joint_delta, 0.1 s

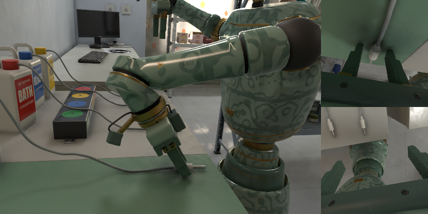R joints 132 40 -88 112 -105 125 -150, 422 -159 245, 0 0 -100, 0 -100 0, 110. L joints 108 49 -112 69 155 -132 60, 491 409 16, -52 6 -85, -12 -99 0, 39. Torso joints 234. Camera 655 841 296, -23 -92 -32, -97 23 5

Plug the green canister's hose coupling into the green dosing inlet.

L502500499505497502505461
